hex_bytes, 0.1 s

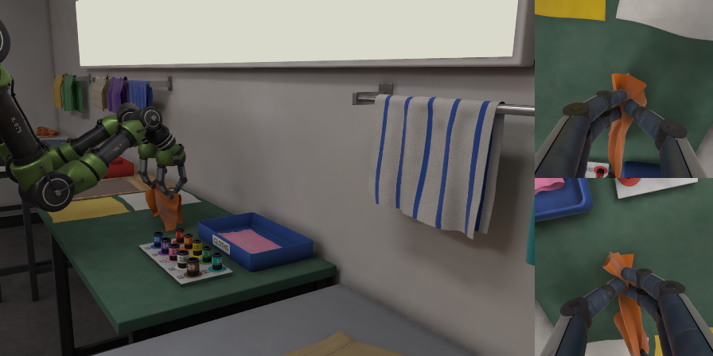R -290 367 1473, -1 100 0, -89 -1 -46, 0, tips 0 -5 146, 12 5 147, -12 4 147. L -377 367 1609, -1 100 0, 82 1 57, 0, tips 0 6 146, 12 -5 147, -12 -6 148. Base. Camera 487, 0 21 98, 100 0 0

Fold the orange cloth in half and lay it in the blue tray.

7F57A9846800800800FEC800800800800800800800800800800859844800800800FFF800800800800800800800800800800800800
